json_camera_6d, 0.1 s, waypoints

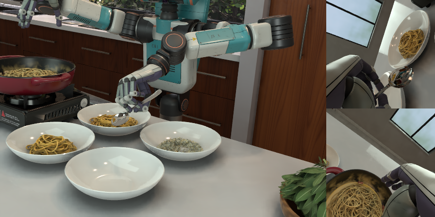R -374 -264 1288, -5 95 32, -71 19 -68, 93, tips 15 -10 122, 21 103 119, 4 105 123, -13 105 119, -28 101 98. L -83 12 1077, -6 98 -18, 89 13 43, 0, tips 18 -32 104, 20 -49 107, 6 -30 90, -9 -33 100, -18 -32 71. Camera 490, 5 -95 -32
{"right": {"position": [-0.374, -0.264, 1.288], "rotation": [0.706, 0.262, -0.658, -0.706, 0.193, -0.681], "gripper": 0.093, "thumb": [0.015, -0.010, 0.122], "index": [0.021, 0.103, 0.119], "middle": [0.004, 0.105, 0.123], "ring": [-0.013, 0.105, 0.119], "little": [-0.028, 0.101, 0.098]}, "left": {"position": [-0.083, 0.012, 1.077], "rotation": [-0.449, 0.135, 0.883, 0.892, 0.132, 0.433], "gripper": 0.000, "thumb": [0.018, -0.032, 0.104], "index": [0.020, -0.049, 0.107], "middle": [0.006, -0.030, 0.090], "ring": [-0.009, -0.033, 0.100], "little": [-0.018, -0.032, 0.071]}}

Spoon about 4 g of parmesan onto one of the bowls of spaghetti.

{"right": {"position": [-0.373, -0.264, 1.289], "rotation": [0.712, 0.264, -0.651, -0.700, 0.196, -0.687], "gripper": 0.093, "thumb": [0.015, -0.010, 0.122], "index": [0.021, 0.103, 0.119], "middle": [0.004, 0.105, 0.123], "ring": [-0.013, 0.105, 0.119], "little": [-0.028, 0.101, 0.098]}, "left": {"position": [-0.024, 0.027, 1.072], "rotation": [-0.447, 0.027, 0.894, 0.888, 0.132, 0.440], "gripper": 0.000, "thumb": [0.017, -0.033, 0.104], "index": [0.021, -0.046, 0.106], "middle": [0.005, -0.034, 0.097], "ring": [-0.008, -0.029, 0.095], "little": [-0.018, -0.032, 0.071]}}
